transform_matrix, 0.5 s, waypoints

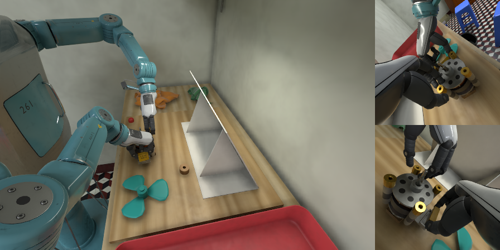R 422 -67 76, -3 13 -99, 99 16 -1, 19, tips 15 23 124, 15 68 125, 6 45 63. L 453 31 112, 0 0 -100, -8 100 0, 23, tips 15 -28 124, 24 -66 125, 7 -66 125. Base. Camera 482 -548 547, 16 79 -60, 98 -20 1
right matrix: -0.161 0.987 -0.028 0.422 0.978 0.164 0.131 -0.067 0.133 -0.006 -0.991 0.076; gripper: 0.019; thumb: 0.015 0.023 0.124; index: 0.015 0.068 0.125; middle: 0.006 0.045 0.063
left matrix: -0.997 -0.081 -0.002 0.453 -0.081 0.997 0.003 0.031 0.002 0.004 -1.000 0.112; gripper: 0.023; thumb: 0.015 -0.028 0.124; index: 0.024 -0.066 0.125; middle: 0.007 -0.066 0.125
base: 0.000 0.000 0.000

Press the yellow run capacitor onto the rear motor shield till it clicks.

right matrix: -0.005 1.000 -0.014 0.422 0.984 0.007 0.178 -0.068 0.178 -0.013 -0.984 0.084; gripper: 0.004; thumb: 0.016 0.037 0.121; index: 0.017 0.054 0.121
left matrix: -0.997 -0.081 -0.003 0.452 -0.081 0.997 0.003 0.031 0.002 0.004 -1.000 0.112; gripper: 0.024; middle: 0.007 -0.067 0.125
